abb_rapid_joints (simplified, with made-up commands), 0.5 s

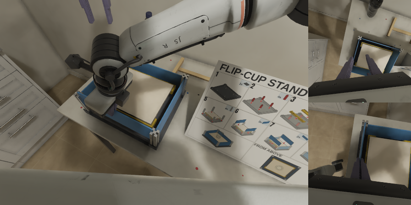R joints 109 -7 -111 96 -83 51 -144, 370 161 929, 13 27 -95, 91 -42 0, 3. L joints 112 17 -102 45 -72 102 -153, 600 200 1118, 0 0 -100, 0 -100 0, 50. Torso joints 375. Base. Head 3 56. Camera 141 4 1331, 56 3 -83, 5 -100 0
T_ROB_R: MoveAbsJ [109.2,-6.8,-111.3,95.7,-82.7,51.1,-144.4], v10, fine, tool0;
T_ROB_R: g_MoveTo 3.0;
T_ROB_L: MoveAbsJ [112.3,17.3,-101.9,44.6,-71.7,101.7,-153.0], v10, fine, tool0;
T_ROB_L: g_MoveTo 49.6;
Set_torso [374.7];
Set_base [0.0,0.0,0.0];
Set_head [3.0,56.1];

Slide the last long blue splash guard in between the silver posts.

T_ROB_R: MoveAbsJ [107.3,-7.8,-113.7,95.2,-85.1,49.0,-143.0], v50, fine, tool0;
T_ROB_R: g_MoveTo 0.0;
T_ROB_L: MoveAbsJ [112.3,17.3,-101.9,44.5,-71.7,101.8,-153.1], v10, fine, tool0;
Set_base [-0.1,0.0,0.0];
Set_head [2.9,56.0];
